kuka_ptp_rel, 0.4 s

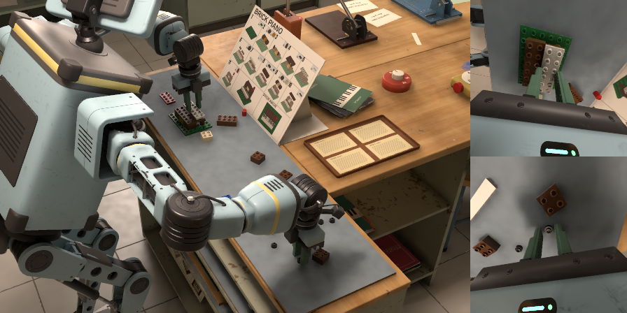R joints 106 101 -89 101 90 -78 9, 337 -615 830, -1 0 -100, -16 -99 0, 24. L joints 121 23 -95 106 88 -84 -13, 460 47 865, 3 -2 -100, 99 -12 3, 25. Torso joints 364. Base. Camera -414 -1357 1993, 46 62 -63, 80 -60 0

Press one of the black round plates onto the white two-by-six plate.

R: PTP_REL {A1 0.04, A2 -0.14, A3 0.08, A4 -0.15, A5 0.02, A6 -0.13, A7 -0.01}
L: PTP_REL {A1 -0.21, A2 -0.98, A3 -1.21, A4 -1.57, A5 0.58, A6 0.03, A7 -0.74}
L: GRIP(0.4)
